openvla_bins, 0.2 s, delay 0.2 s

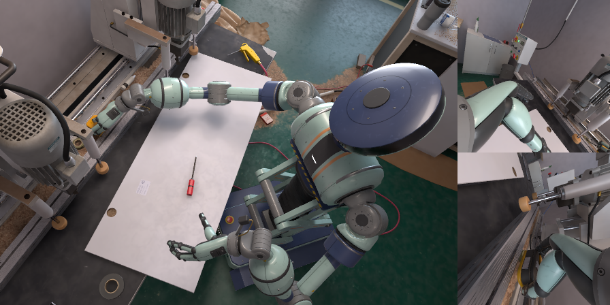R -519 -111 1307, -73 13 68, -42 70 -58, 61, tips 15 11 125, 23 88 127, 6 87 125, -10 43 56. L -119 224 939, -66 -36 66, 70 -61 37, 96, tips 15 12 123, 21 -106 124, 4 -106 125, -13 -107 122. Camera 1238, 13 -46 -88

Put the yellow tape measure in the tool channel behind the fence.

128 128 128 128 128 128 122 128 128 128 128 128 128 128 128 128 128 128 128 128 128 128 128 128 128 255 128 128 128 128 128 128 128 128 128 128 128 128
